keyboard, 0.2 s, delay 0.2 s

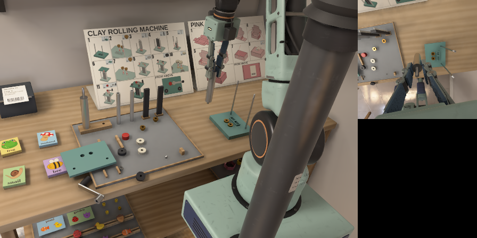R 161 470 968, -1 100 0, 83 1 55, 24. Base. Camera 698, 5 57 82, 100 -9 0

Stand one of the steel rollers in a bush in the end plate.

> d29 f27 w6 e3 x23
